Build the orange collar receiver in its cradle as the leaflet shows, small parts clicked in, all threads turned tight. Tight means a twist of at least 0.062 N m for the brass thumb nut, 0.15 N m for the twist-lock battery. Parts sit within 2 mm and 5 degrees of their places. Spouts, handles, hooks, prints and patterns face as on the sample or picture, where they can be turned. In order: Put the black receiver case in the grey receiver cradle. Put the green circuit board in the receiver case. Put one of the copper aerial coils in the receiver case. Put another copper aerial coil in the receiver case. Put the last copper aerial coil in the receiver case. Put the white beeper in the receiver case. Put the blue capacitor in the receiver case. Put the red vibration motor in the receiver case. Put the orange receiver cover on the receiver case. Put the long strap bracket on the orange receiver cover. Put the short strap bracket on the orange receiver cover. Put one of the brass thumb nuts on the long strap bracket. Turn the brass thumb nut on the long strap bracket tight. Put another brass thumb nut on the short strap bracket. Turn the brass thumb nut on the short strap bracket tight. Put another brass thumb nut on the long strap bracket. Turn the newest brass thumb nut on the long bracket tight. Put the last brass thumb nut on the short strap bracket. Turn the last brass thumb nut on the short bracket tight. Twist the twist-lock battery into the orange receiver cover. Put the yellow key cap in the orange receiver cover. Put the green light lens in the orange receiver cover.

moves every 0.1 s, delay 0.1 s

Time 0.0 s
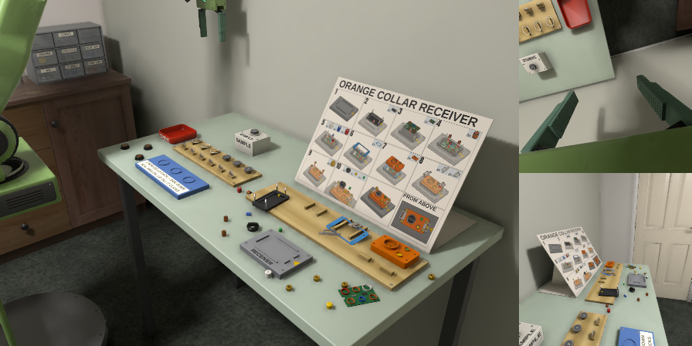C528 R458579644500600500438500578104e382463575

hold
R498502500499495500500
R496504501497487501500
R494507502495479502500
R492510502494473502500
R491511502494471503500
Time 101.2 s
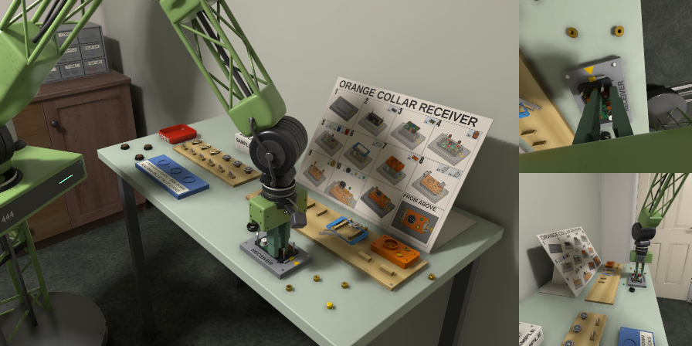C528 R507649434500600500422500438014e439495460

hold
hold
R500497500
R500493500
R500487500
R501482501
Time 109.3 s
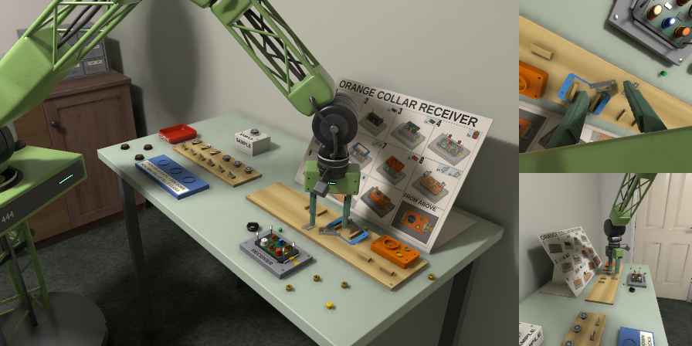C528 R535646456500600500402500518058e452504475

R501502499
R500501500
hold
hold
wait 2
R500504501502500499500
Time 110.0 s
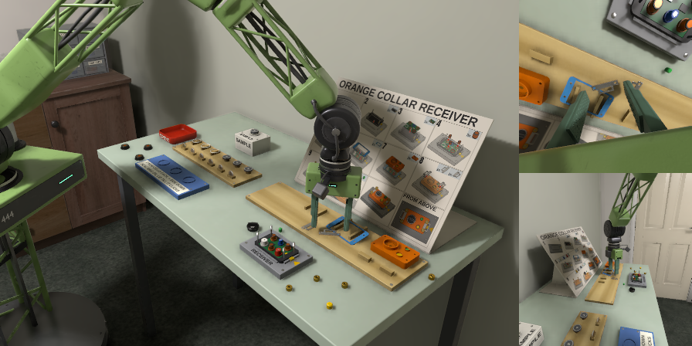C528 R536646455500600500403500523058e452506474

R500507502504499499500
R501509501505499499500
R501507501504499499500
R500505501503499500500
R500503501502500500490
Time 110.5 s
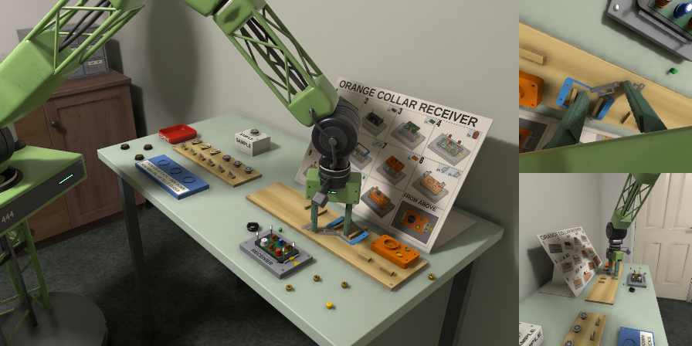C528 R536650456501600506402500521058e453507472

R500503500501500500500
R500503500
hold
R500502500500500500460
R500502500500500500460
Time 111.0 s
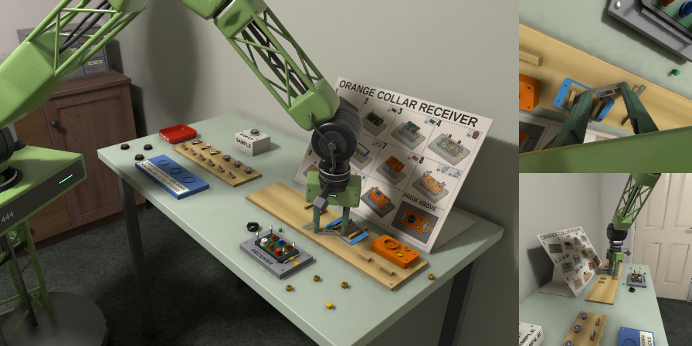C528 R536651456501600508402499521048e454508471

R500502500500500500490
R500500501500500500471
hold
hold
hold
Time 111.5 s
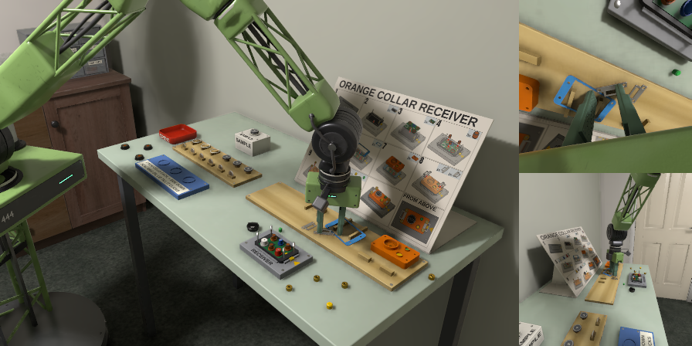C528 R536651456501600508402499521028e454509471

hold
hold
R491497503
hold
hold
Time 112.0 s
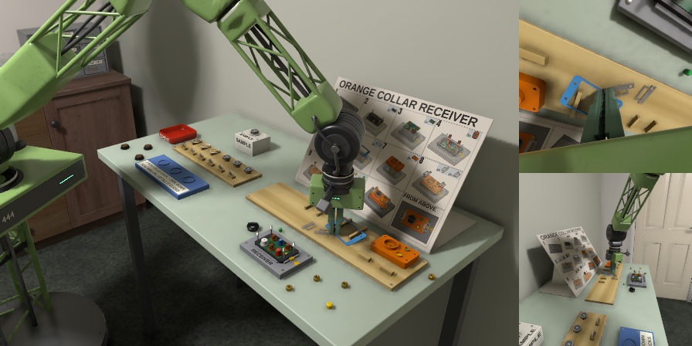C528 R539652455503600507402501522003e455509471

R489492503501499502540
R489488503501498502540
R492487503501498502540
R498492502501499501537
hold
hold
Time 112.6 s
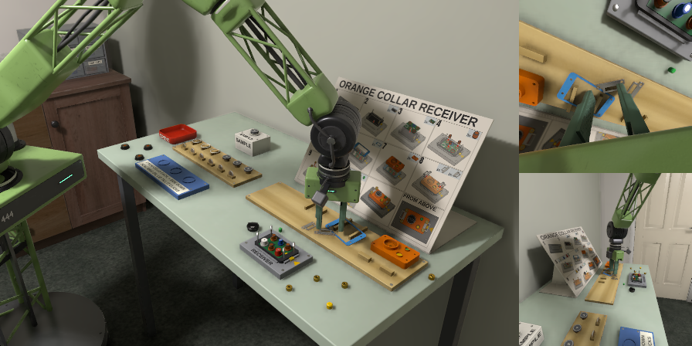C528 R536648456502600507402500521043e453507472

hold
hold
hold
R500494500
R500489499500502501500
R498488499500512502500
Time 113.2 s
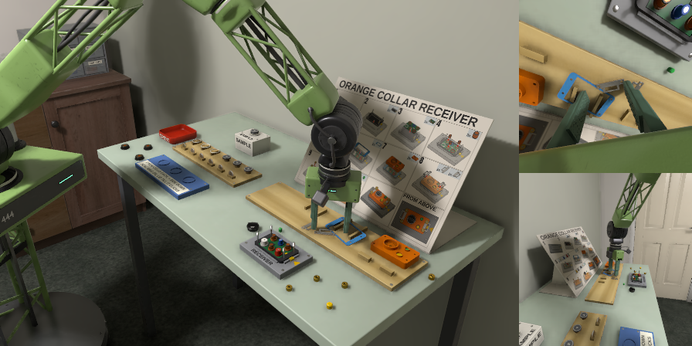C528 R536647456501600508402500521058e453506472

R497492500499523504467
R496495501499531505500
R496497501498535505500
R496499500498536505500
R496499501498536505500
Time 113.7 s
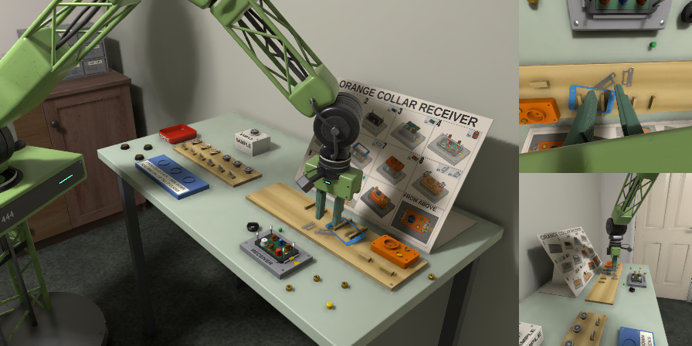C528 R534644456497600506425494566025e451505473

R496500500497537505500
R495500501497537505500
R496501501496536504500
R496502501496536504500
R495503501496535504500
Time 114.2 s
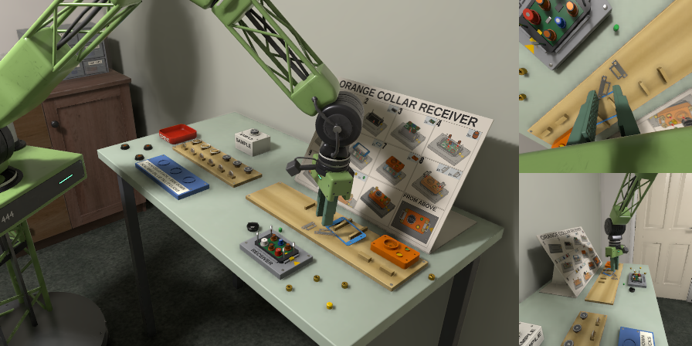C528 R532644456492600504483495598025e452505474

R495505501496532504500
R497507501497523503500
R498507501498513502500
R499505500
R500503500500501500500
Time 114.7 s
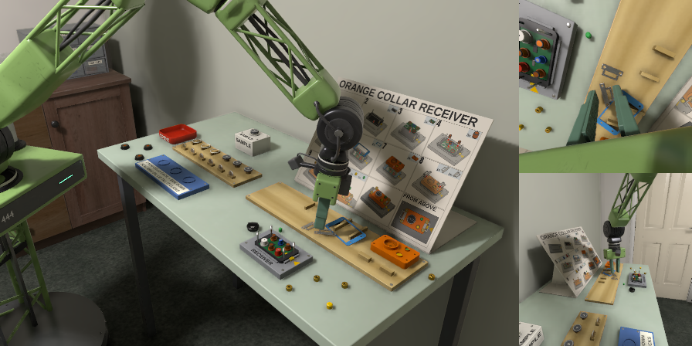C528 R530647457488599503526500597025e453507474

R500501500
hold
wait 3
R499505500
R499509500
R499510500
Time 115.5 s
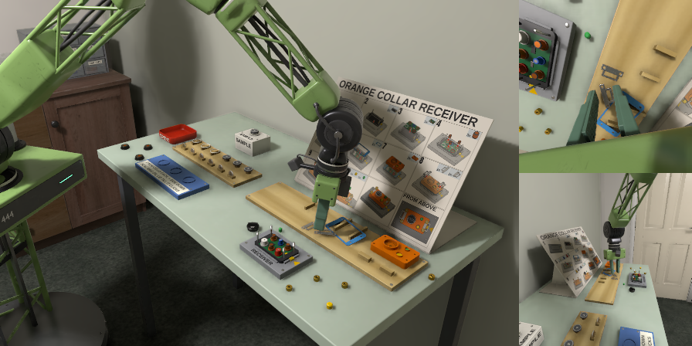C528 R530648457489599503526500597025e454507474

R499508501
R499505501
R499503500500500500495
R500502500
R500503500
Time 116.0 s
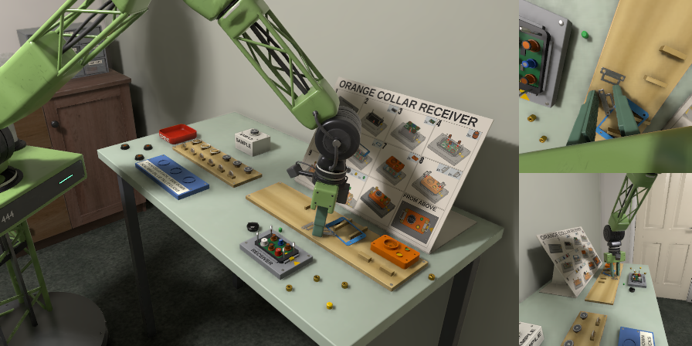C528 R529652457488599503526500597025e455509474

hold
R500501500500500500490
hold
hold
hold
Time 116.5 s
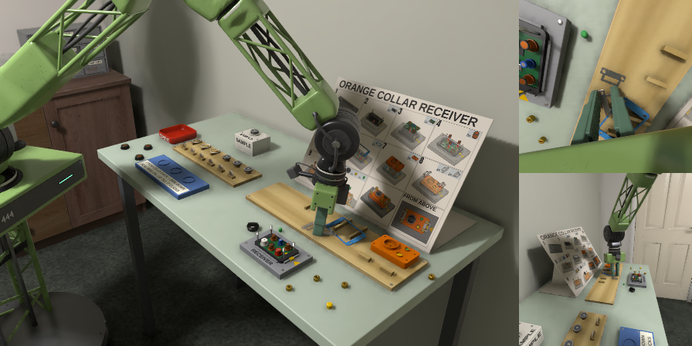C528 R529652457489599503526500597017e455509474

R500501500500500500492
hold
hold
R500498500
R500494500
R500488500
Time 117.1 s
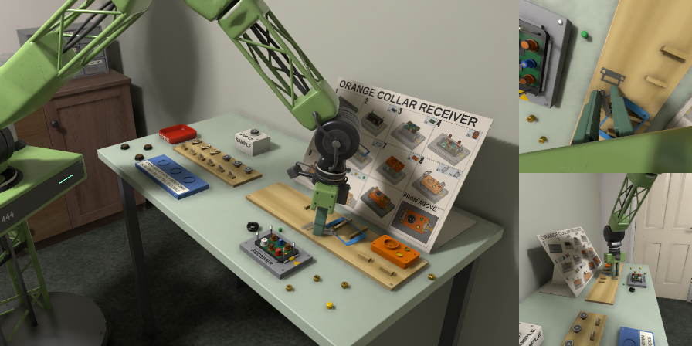C528 R529652457488599503526500597017e455509474

R499483500500498500500
R494482504500488500500
R489484510500476499500
R486490514500468499500
R483496515500463500500
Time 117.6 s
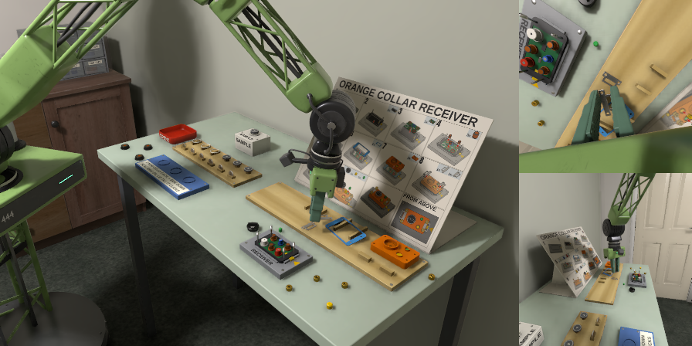C528 R526644460489599500502500600017e451503476

R483502515500461500500
R483505514499462501500
R485512511499469501500
R489520507500478501500
R493519502500489500500
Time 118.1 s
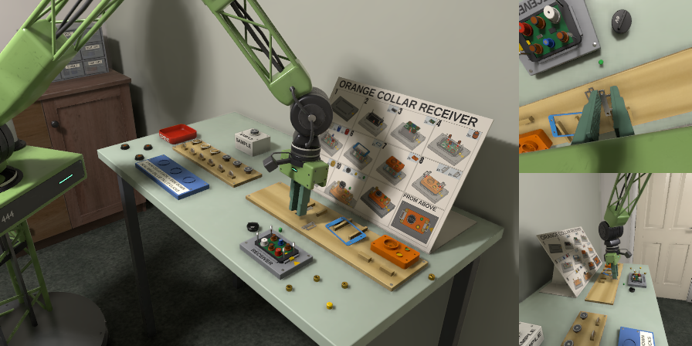C528 R518647467491599493441500581017e447498484

R497513500500497500500
R499508500
R500504500
R500501500
hold
hold
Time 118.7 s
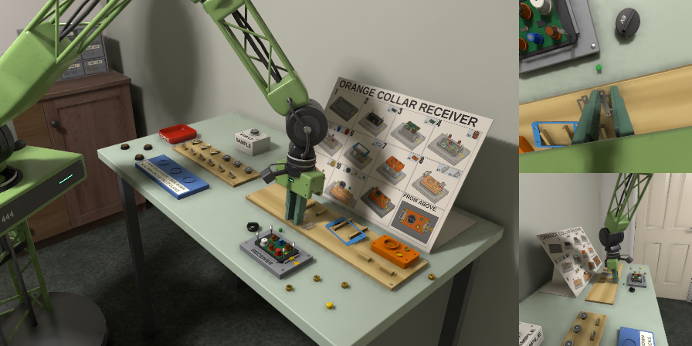C528 R516652467491599493437500578017e450500484

R500500500500500500510
R500499500500500500507
hold
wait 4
R501496501
R502491501500498500500
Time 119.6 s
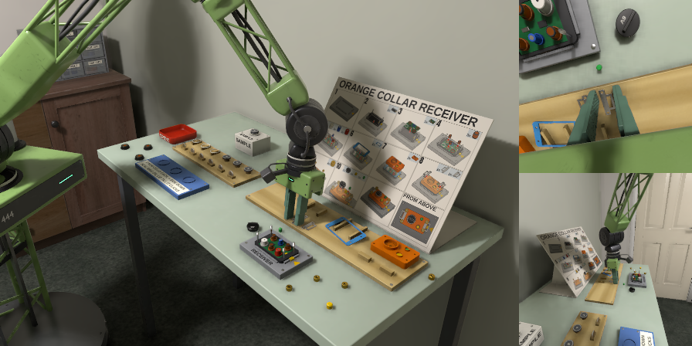C528 R516652467491599493437500578024e450500484

R508482499501491500500
R515476496503482500539
R521482493504473500500
R523491492504467500500
R525498490504465500500
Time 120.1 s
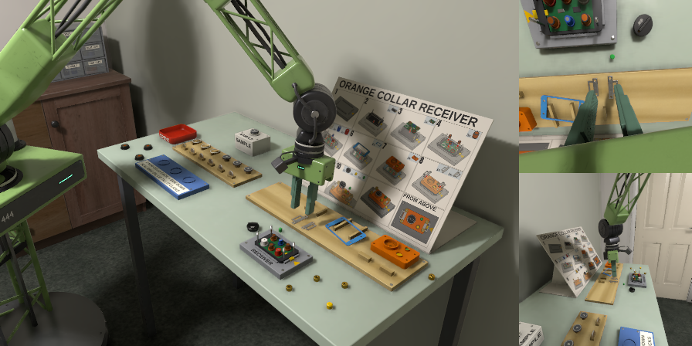C528 R522643466493600494420498559034e447498483

R524499490504464499500
R525501490504464498500
R525500490503464498500
R524502490503465498500
R522504491502467498500
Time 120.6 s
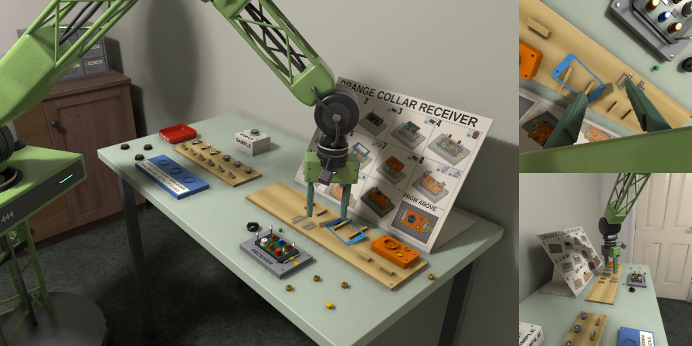C528 R536643461497600498400497497063e452504479

R519505493502473498500
R512507495501483499500
R506507497500491499500
R502504499
R500502500
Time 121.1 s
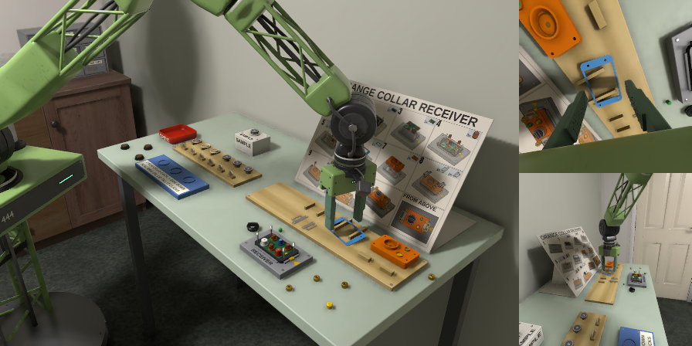C528 R544646457500600500410500456063e456509476

hold
hold
hold
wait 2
R500504500
R500508500
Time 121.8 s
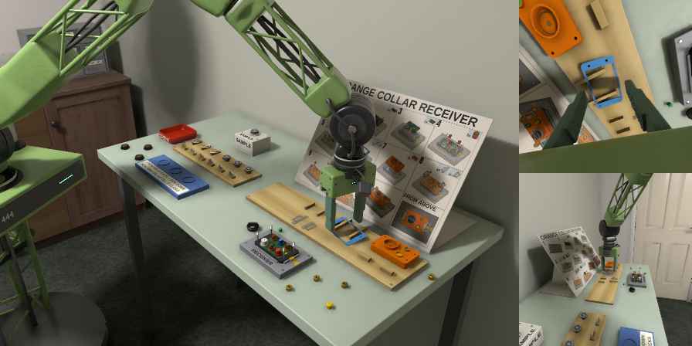C528 R544646457500600500410500456063e456510476

R501510500
R500508500
R500506500
R500503500500500500490
R500503500
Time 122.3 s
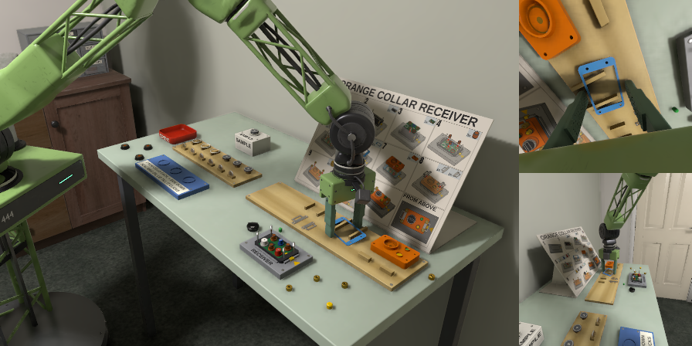C528 R544650457500600500410500456063e458512475

R500503500
hold
R500501500500500500497
hold
hold
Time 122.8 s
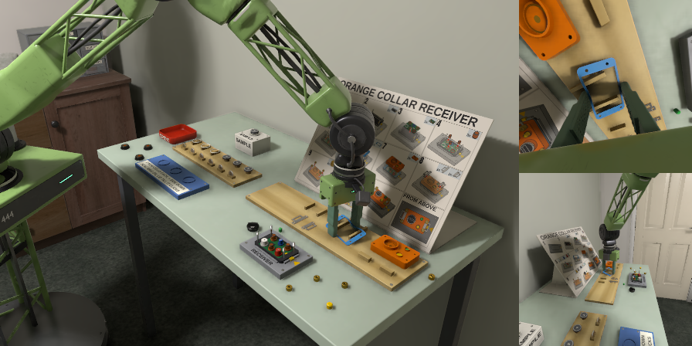C528 R544651457500600500410500456050e458512475

hold
R500494500
R499487499500499500500
R492484493500494500500
R485488485500488500500
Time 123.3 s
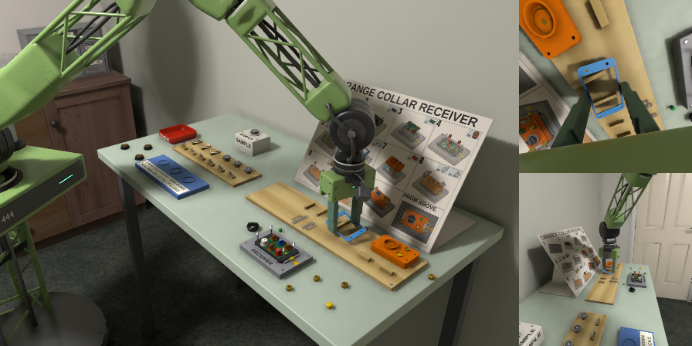C528 R543648457500600500411500454050e457511476

R482498482500486500500
R484507483500487500500
R490513489500491500500
R496513496
R499509501
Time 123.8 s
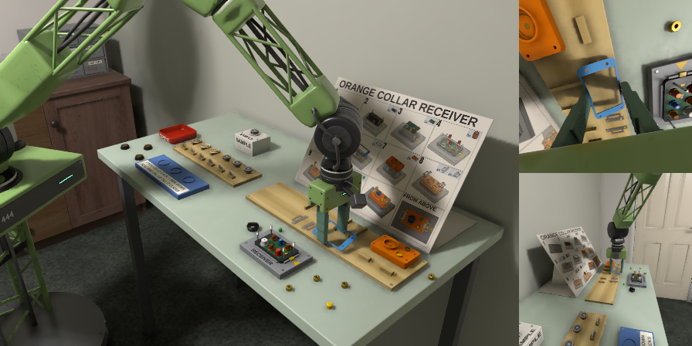C528 R536649449501600500422500437050e453507471

R500505501
R500501500
hold
hold
hold
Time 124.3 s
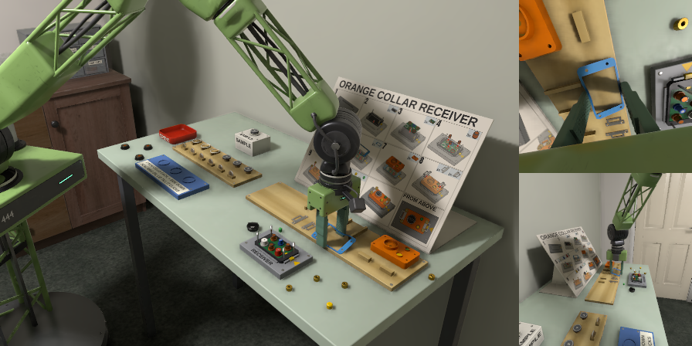C528 R536651449501600500422500437050e454509470

hold
R500500500500500500506
R500499500
hold
hold
hold
